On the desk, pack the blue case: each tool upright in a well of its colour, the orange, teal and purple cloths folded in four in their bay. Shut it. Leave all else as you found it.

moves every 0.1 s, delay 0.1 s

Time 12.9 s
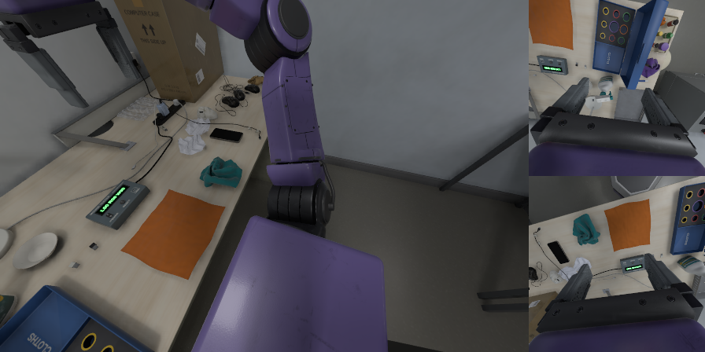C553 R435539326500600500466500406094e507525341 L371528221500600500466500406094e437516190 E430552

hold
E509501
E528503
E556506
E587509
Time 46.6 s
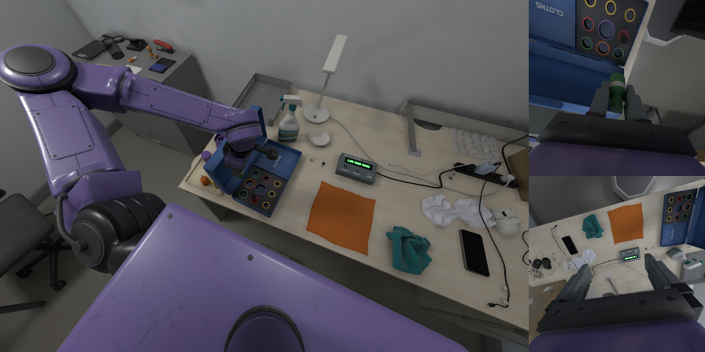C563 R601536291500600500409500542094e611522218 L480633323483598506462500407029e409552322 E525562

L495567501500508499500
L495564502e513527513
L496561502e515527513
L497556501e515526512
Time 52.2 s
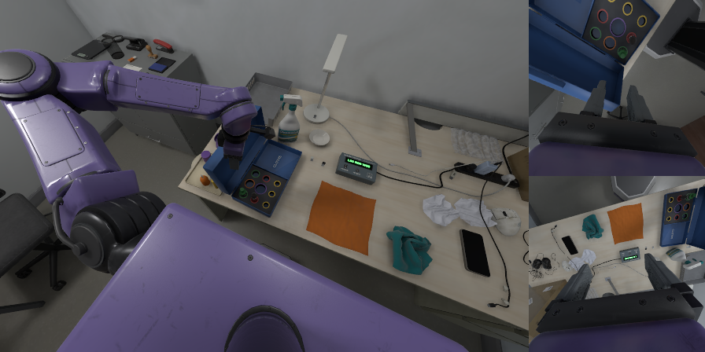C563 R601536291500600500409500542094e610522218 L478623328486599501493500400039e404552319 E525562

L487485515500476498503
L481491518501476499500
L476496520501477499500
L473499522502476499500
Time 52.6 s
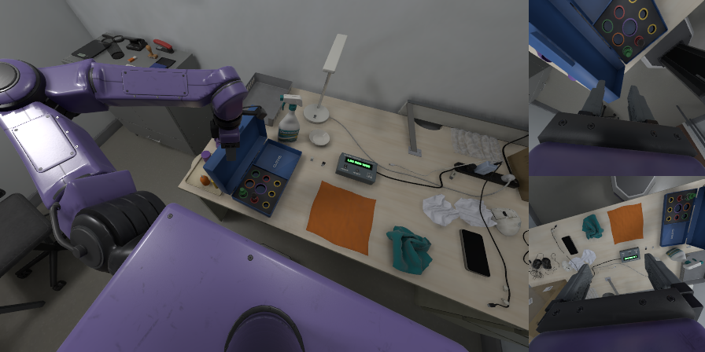C563 R601536291500600500409500542094e610522218 L474618333488599498520500402042e400554316 E525562

L471501522502476499503
L471502523502476499500
L472502521502478499500
L480501516501484499500
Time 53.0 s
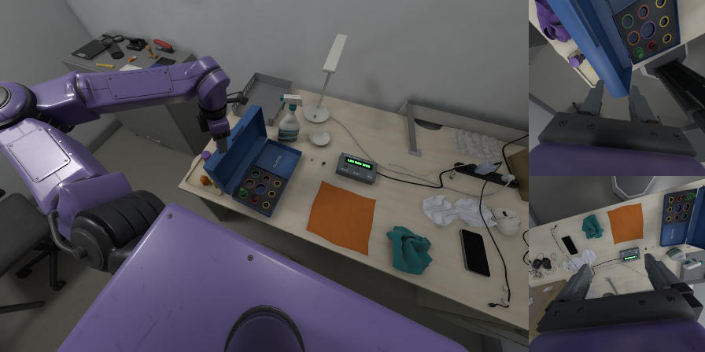C563 R601536291500600500409500542094e610522218 L465618340491600497546502411045e393560311 E525562

hold
L496500503
hold
hold
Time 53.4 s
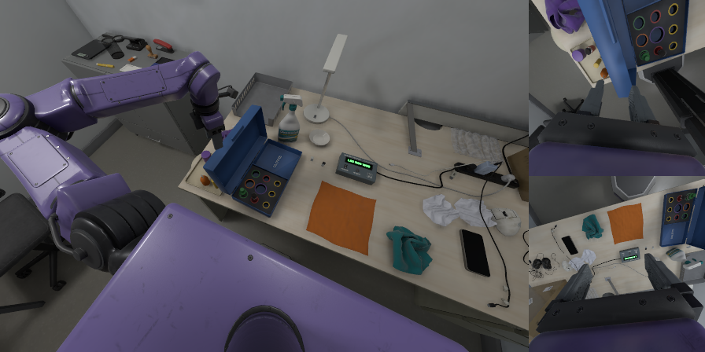C563 R601536291500600500409500543094e610522218 L461618343492600497555502416045e390563308 E525562

hold
L491501507501493500503
L482501515501485499504
L474501521502479498500
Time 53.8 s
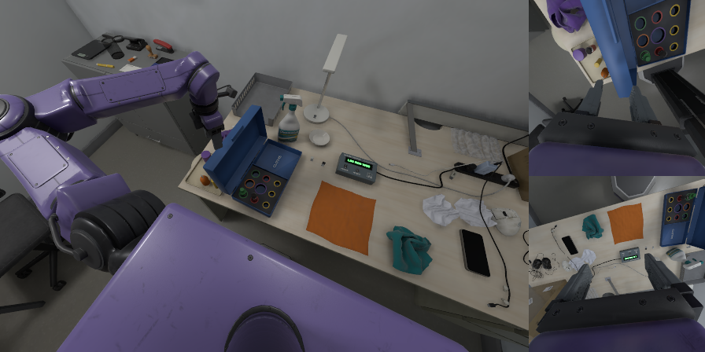C563 R601536291500600500409500542094e610522218 L459618344492600497558502418049e390564308 E525562

L471501523502477498500
L471502523502476499500
L471502523502476499504
L471502523502476499500
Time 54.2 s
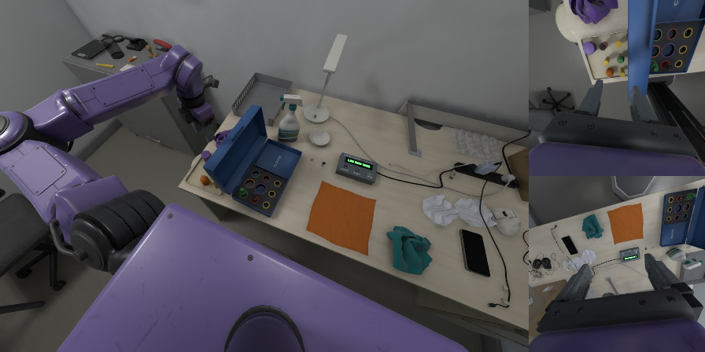C563 R601536291500600500409500542094e610522218 L451619352495600497577502436053e387569304 E525562

L471501523502476499500
L471501523502476499500
L471501523502476499504
L471502524502476498500
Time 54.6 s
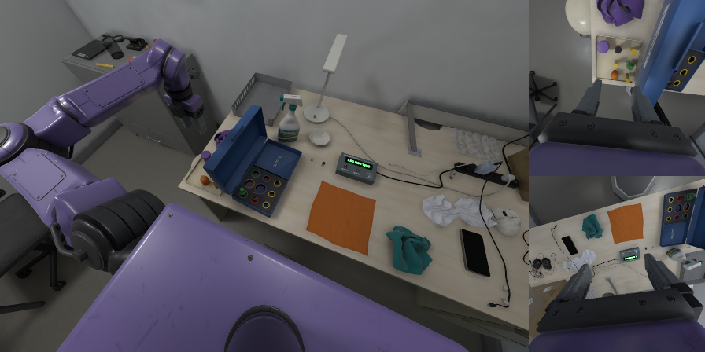C563 R601536291500600500409500542094e610522218 L441619359497600498591502459057e385573301 E525562

L472504523502477498500
L475510521502477499500
L479519519501478499500
L486533515501480500500
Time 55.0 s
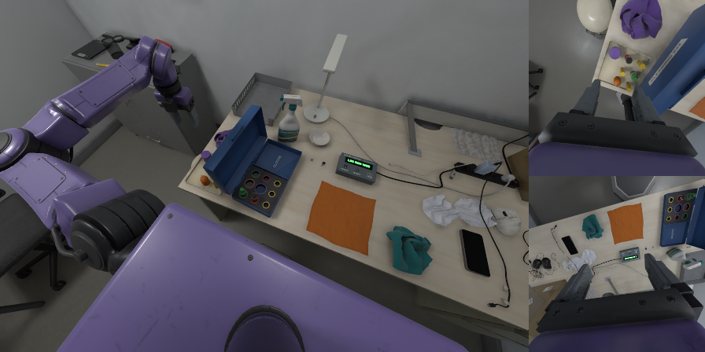C563 R601536291500600500409500542094e610522218 L432621367500600499599500485057e384576299 E525562

L493546512501481500500
L498557508501482500500
L502563506501483500500
L503565505501484500500
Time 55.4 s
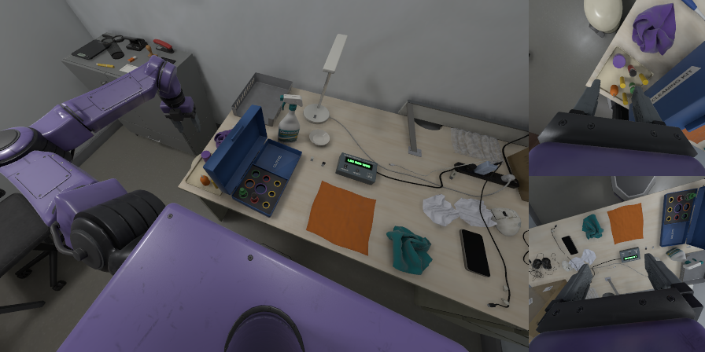C563 R601536291500600500409500542094e610522218 L430636371500600500600500506057e384575300 E525562

L503565505500485500500
L503563504500487500500
L503560503500490499500
L502556501501494499500
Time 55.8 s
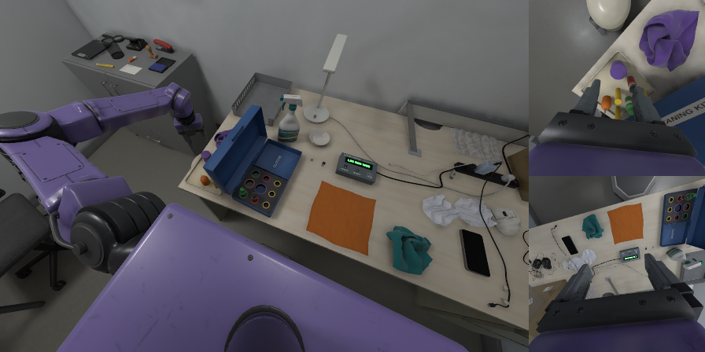C563 R601536291500600500409500542094e610522218 L431657372499600499597501522057e388570306 E525562

L501551500
L501545500501499500500
L501540500
L501533500
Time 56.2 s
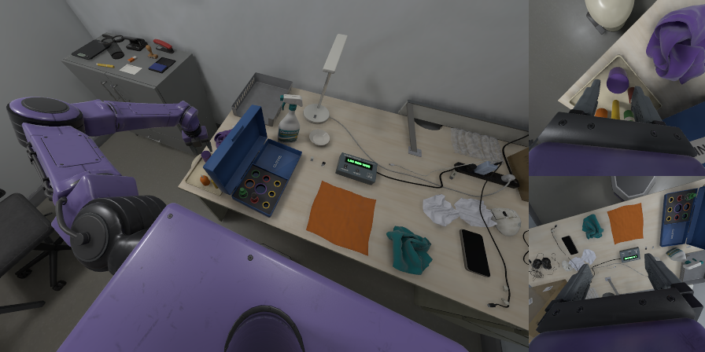C563 R601536291500600500409500542094e610522218 L431673373500600500596500526057e395569314 E525562

L501527500
L500518499
L500510499
hold
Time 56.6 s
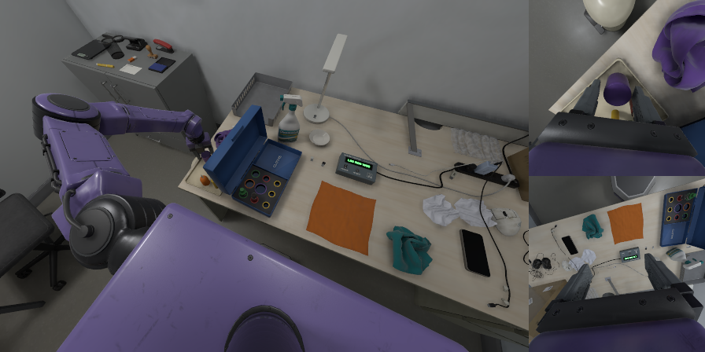C563 R601536291500600500409500542094e610522218 L431682372500600500596500526057e399571318 E525562

hold
hold
L500500500500500500496
hold
L500500500
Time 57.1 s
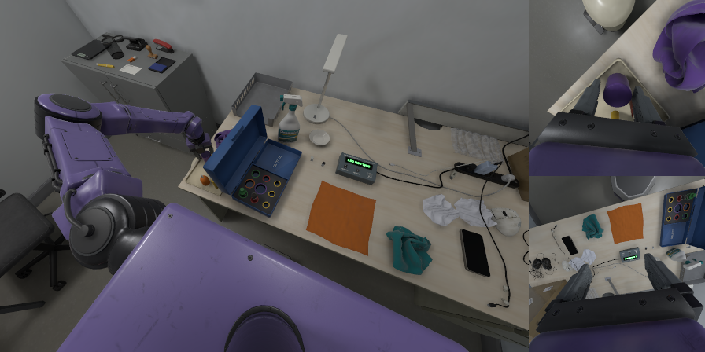C563 R601536291500600500409500542094e610522218 L431682372500600500596500526053e399571319 E525562

L500500500500500500496
hold
L500500500500500500496
hold
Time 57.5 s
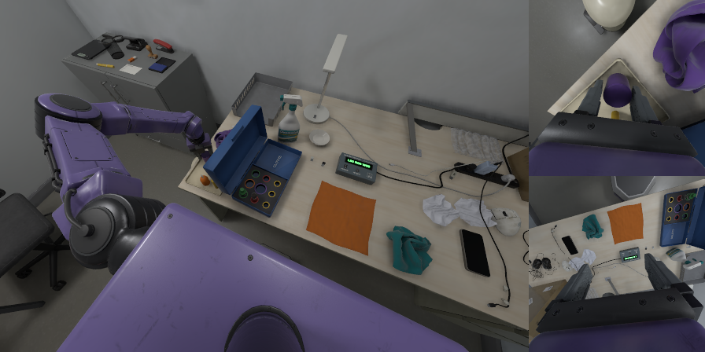C563 R601536291500600500409500542094e610522218 L431682373500600500596500526045e399571319 E525562

L500500500500500500496
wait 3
L500500500500500500496
hold
hold
L500498500
L500496500
L500488500
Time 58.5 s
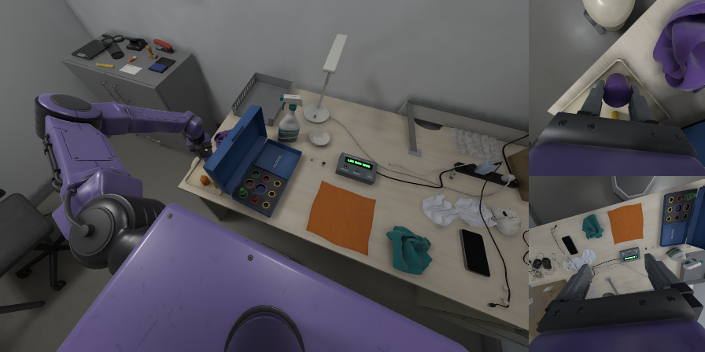C563 R601536291500600500409500542094e610522218 L431682373500600500596500526044e399571319 E525562

L500479500
L500468499
L500458499
L500450499
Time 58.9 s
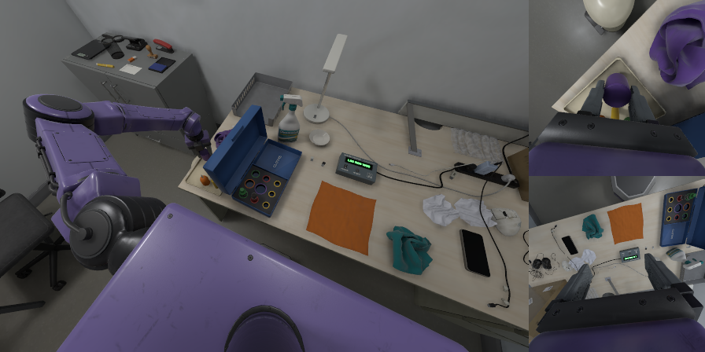C563 R601536291500600500409500542094e610522218 L431677373500600500596500526044e397570316 E525562

L501445500
L500441500
L501438500
L501436499
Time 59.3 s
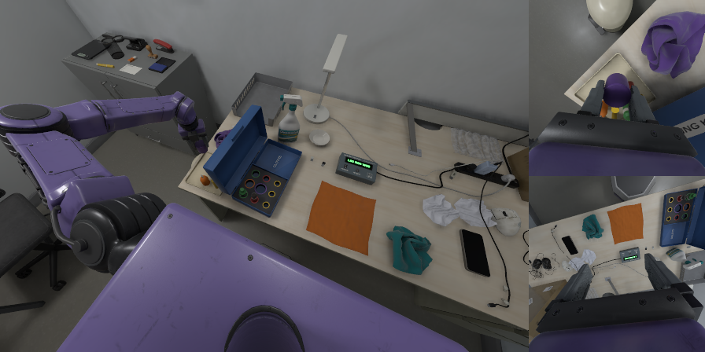C563 R601536291500600500409500542094e610522218 L431660373500600500596500526044e390569308 E525562

L502435498
L504434496
L507434493
L511435491
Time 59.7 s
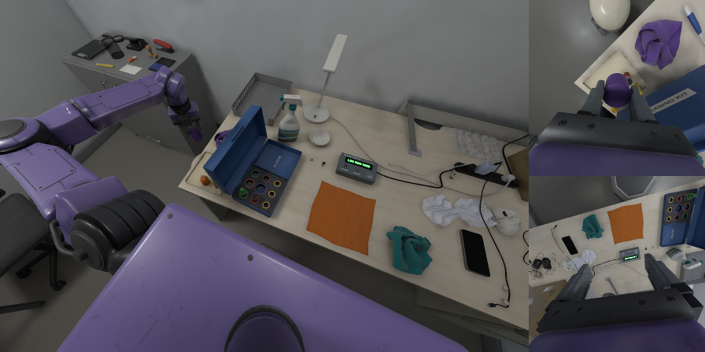C563 R601536291500600500409500542094e610522218 L431639372500600500596500526044e386573303 E525562

L515439488
L521447484
L528456480
L537471475
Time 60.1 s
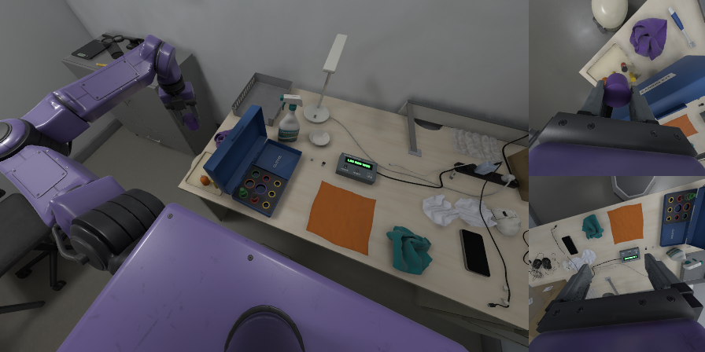C563 R601536291500600500409500542094e610522218 L436619369500600500596500526044e385572302 E525562

L546484471
L552494468
L555499466e512480514
L557501465
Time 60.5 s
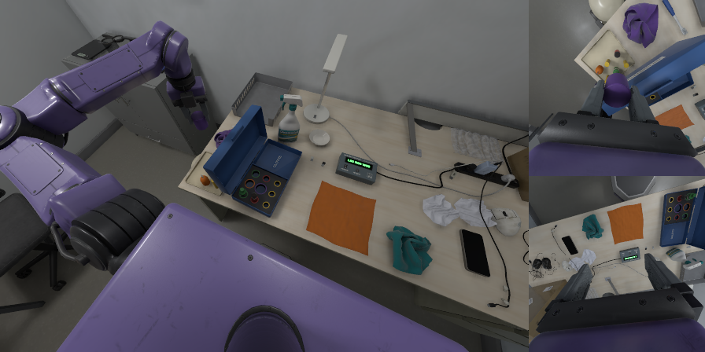C563 R601536291500600500409500542094e610522218 L449612360499600500596501526044e387566305 E525562

L557503465
L558503465
L558503465
L558503464
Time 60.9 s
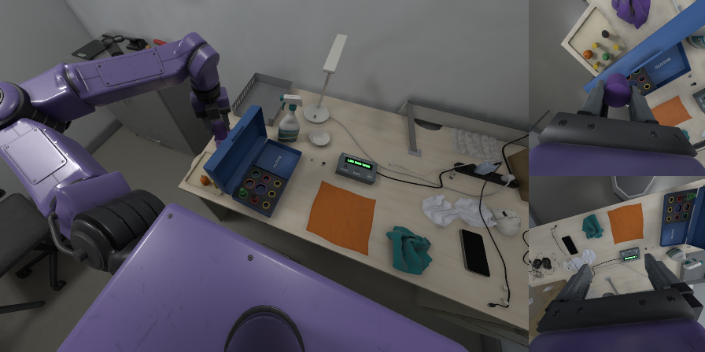C563 R601536291500600500409500542094e610522218 L467612349499600500596501526044e393558310 E525562

L557503465
L555505466
L551510468
L542521474
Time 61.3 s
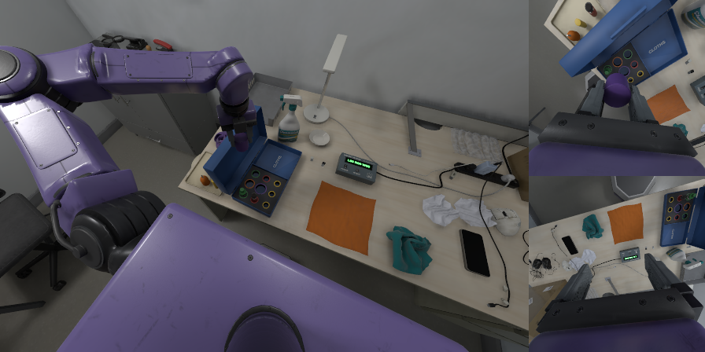C563 R601536291500600500409500542094e610522218 L485613338499600500596501526044e405549318 E525562

L530534480
L518547488
L508557493
L503563496
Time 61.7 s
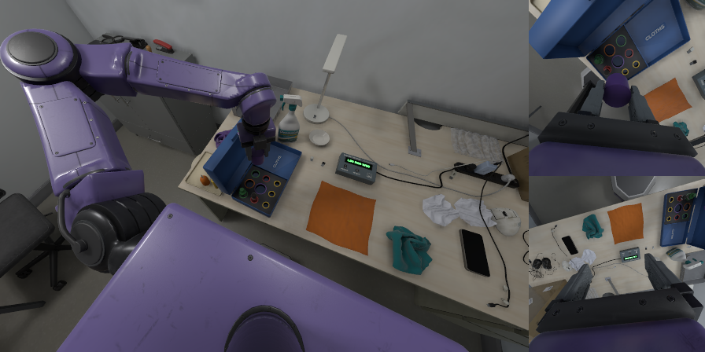C563 R601536291500600500409500542094e610522218 L496623331499600500596501526044e415548325 E525562

L500566498
L500566499
L499566499
L500563499
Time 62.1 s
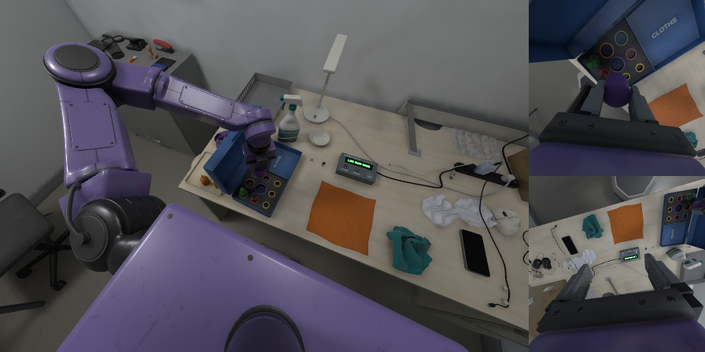C563 R601536291500600500409500542094e610522218 L497643330499600500596501526044e420555329 E525562

L499559499
L499554500
L499548500
L500540500
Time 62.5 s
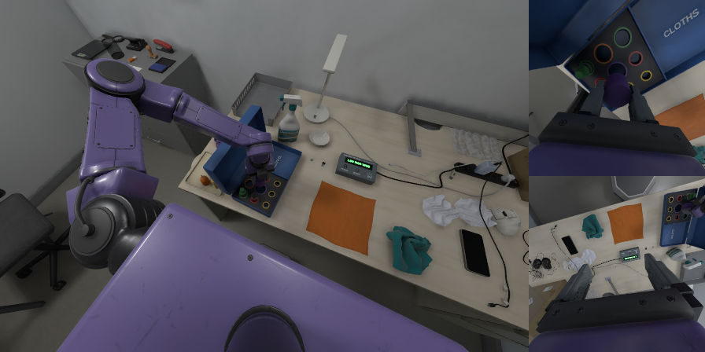C563 R601536291500600500409500542094e610522218 L497663329499600500596501526044e426564333 E525562

L500531500
L500520499
L500511500
L500505500
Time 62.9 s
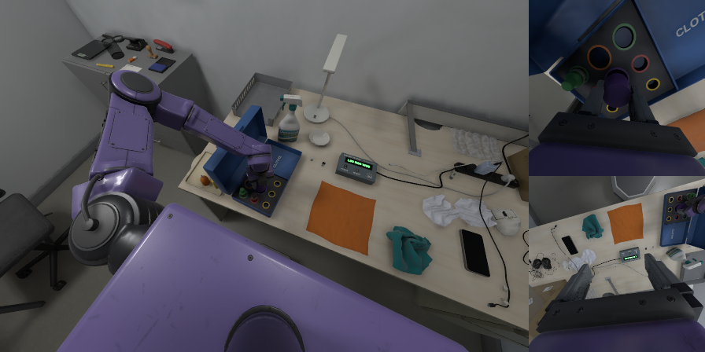C563 R601536291500600500409500542094e610522218 L497674330500600500596500526044e429570335 E525562

hold
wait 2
L500500500
L500501500
L500504500
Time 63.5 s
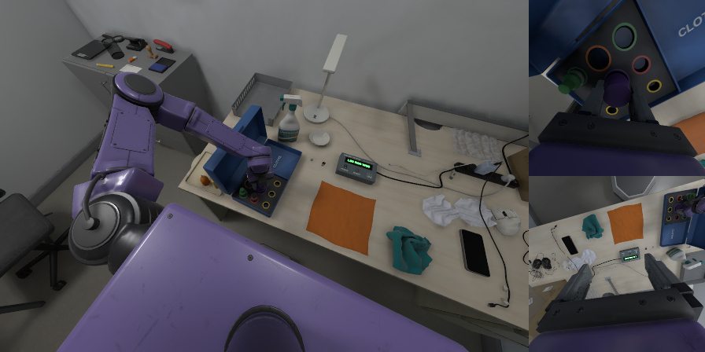C563 R601536291500600500409500542094e610522218 L497675330500600500596500526044e430571335 E525562

L500507500
L500512500
L500515500
L500515499
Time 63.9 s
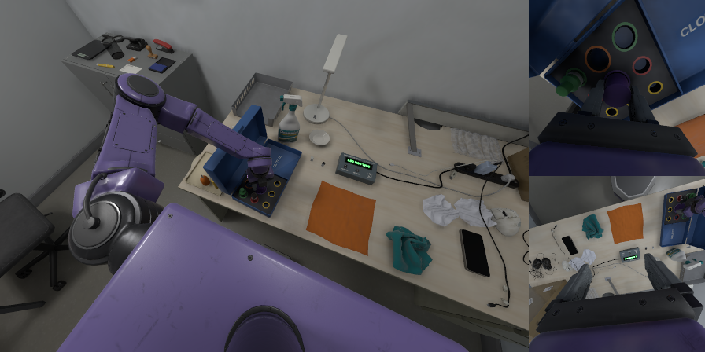C563 R601536291500600500409500542094e610522218 L497677330500600500596500526044e431572335 E525562

L499513500
L500508500
L500505500
hold
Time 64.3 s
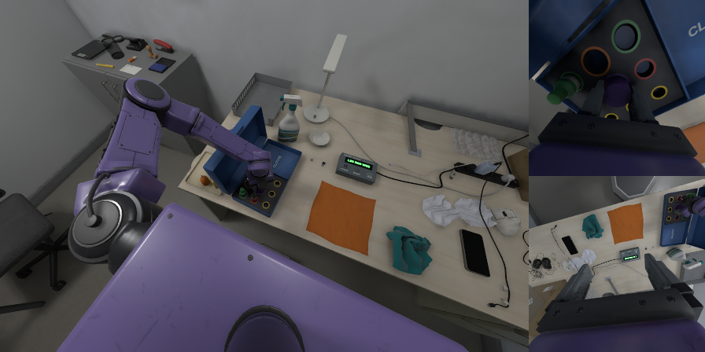C563 R601536291500600500409500542094e610522218 L497682330500600500596500526044e432574335 E525562

hold
hold
L500500500500500500510
L500500499500500500509
